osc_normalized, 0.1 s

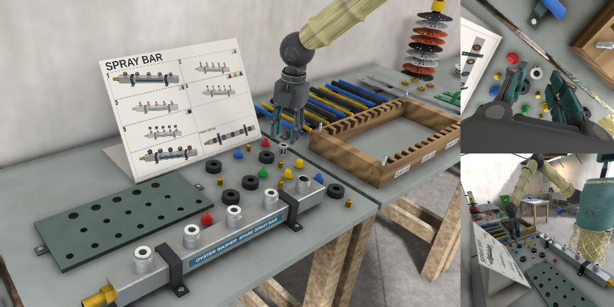R 775 -377 71, -1 1 -100, -99 -17 1, 44. Base. Camera 273 530 613, 52 -68 -52, -77 -63 6

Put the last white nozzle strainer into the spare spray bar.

[0.000, 0.000, 0.000, 0.000, 0.000, 0.000, 0.21, 0.000, 0.000, 0.000]
